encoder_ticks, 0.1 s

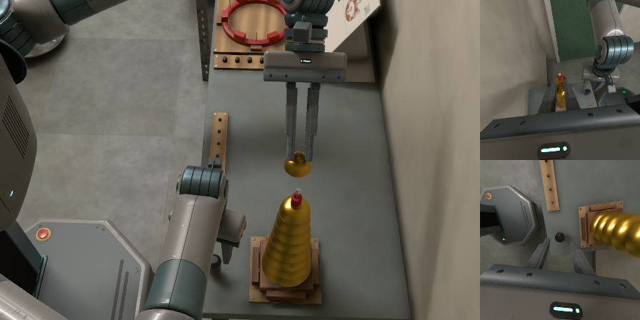R joints 101 35 -101 120 -85 79 10, 509 -122 114, 1 4 -100, 96 -28 0, 52. L joints 104 24 -81 80 -56 68 -33, 662 -57 369, -1 -70 -71, -100 1 0, 18. Torso joints 597. Base. Camera 581 -588 1134, -2 56 -83, 100 3 0
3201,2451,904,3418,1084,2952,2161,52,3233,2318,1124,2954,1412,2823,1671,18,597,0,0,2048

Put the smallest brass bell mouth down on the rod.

3181,2423,885,3404,1060,2959,2165,52,3248,2299,1130,2936,1417,2831,1680,10,597,0,0,2048
